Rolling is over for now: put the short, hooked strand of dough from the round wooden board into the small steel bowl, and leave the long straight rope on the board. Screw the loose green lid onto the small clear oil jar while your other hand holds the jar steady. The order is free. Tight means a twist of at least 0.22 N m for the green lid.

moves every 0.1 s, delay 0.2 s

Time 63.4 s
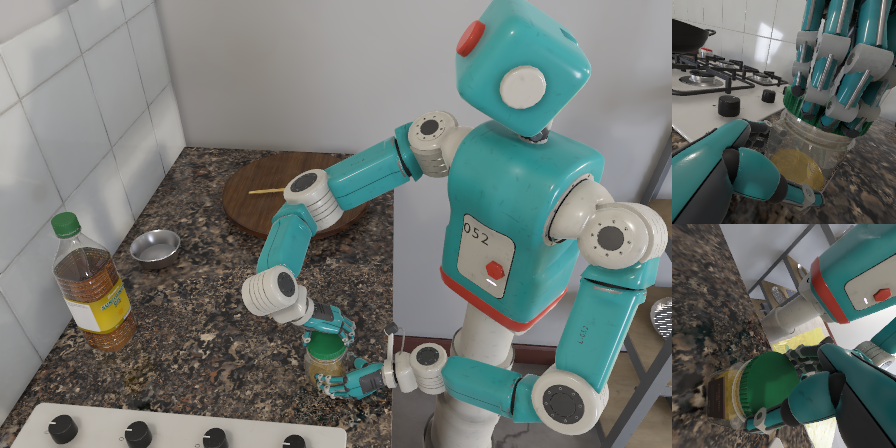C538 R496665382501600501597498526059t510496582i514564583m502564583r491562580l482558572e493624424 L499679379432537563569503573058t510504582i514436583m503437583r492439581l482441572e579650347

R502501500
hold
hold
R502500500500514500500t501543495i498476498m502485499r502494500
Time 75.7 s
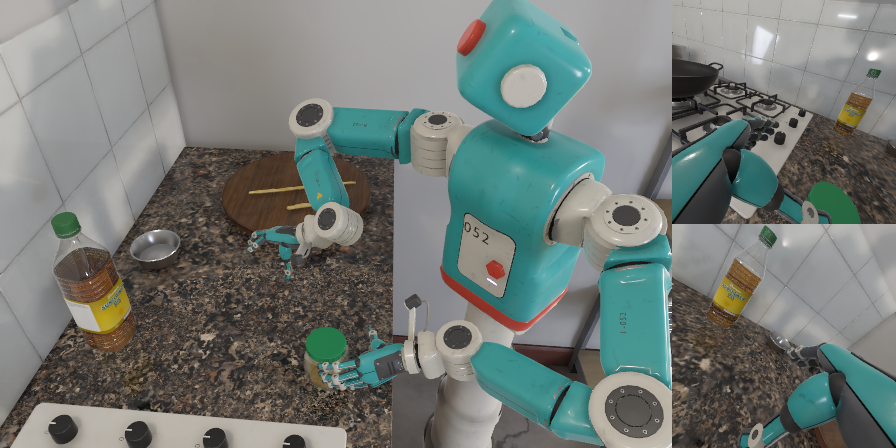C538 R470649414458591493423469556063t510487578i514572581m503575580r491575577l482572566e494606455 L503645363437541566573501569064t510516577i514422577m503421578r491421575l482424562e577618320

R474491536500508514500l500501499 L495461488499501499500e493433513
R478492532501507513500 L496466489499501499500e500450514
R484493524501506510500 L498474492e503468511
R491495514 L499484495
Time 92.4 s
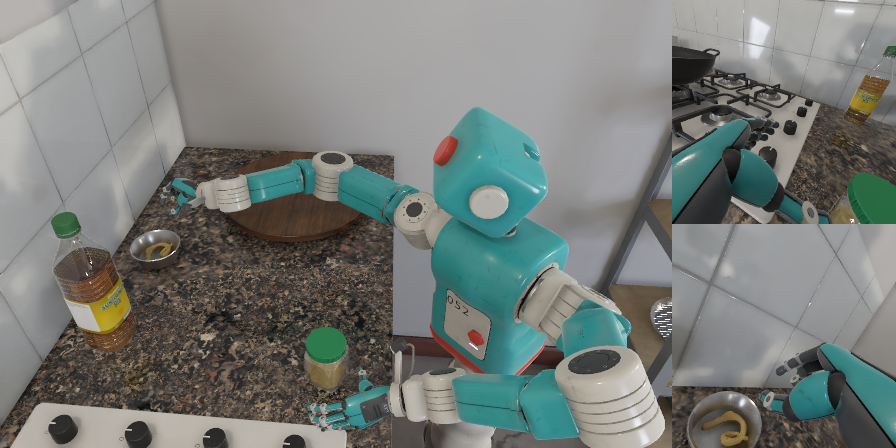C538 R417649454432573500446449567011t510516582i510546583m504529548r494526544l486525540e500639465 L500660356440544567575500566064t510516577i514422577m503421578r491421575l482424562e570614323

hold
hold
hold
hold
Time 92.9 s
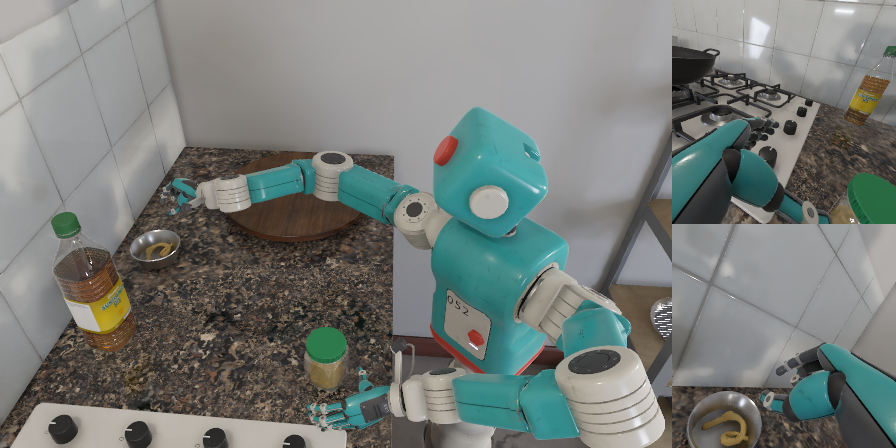C538 R417649454432573500446449567011t510516582i510546583m504529548r494526544l486525540e500639465 L500660356440544567575500566064t510516577i514422577m503421578r491421575l482424562e570614323

done
